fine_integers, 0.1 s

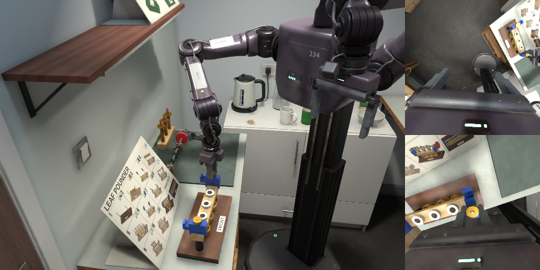R 429 -153 162, -1 0 -100, -91 -42 1, 27. L 431 298 575, 0 0 -100, 0 -100 0, 110. Base. Camera 1044 599 930, -52 -68 -52, -78 63 -4
42872,-15310,16163,26462,-16909,-150,2661,43057,29818,57548,31412,-3,-26,11000,0,0,0

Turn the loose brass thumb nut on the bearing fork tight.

42950,-15182,16105,25811,-17886,-169,2171,43109,29864,57523,31416,-4,-18,11000,6,4,2
